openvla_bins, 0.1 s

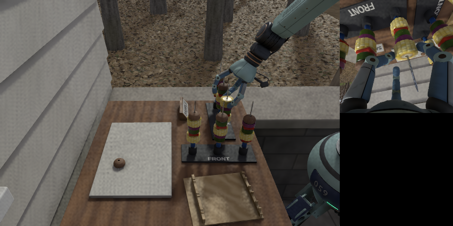R 201 -64 956, -51 74 44, -58 8 -81, 51, tips 0 -10 147, 46 28 147, -33 19 147. Base. Camera 656, -1 -82 -57

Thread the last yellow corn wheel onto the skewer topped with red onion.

128 128 128 128 128 128 93 128 129 127 129 128 128 128 128 128 128 128 128
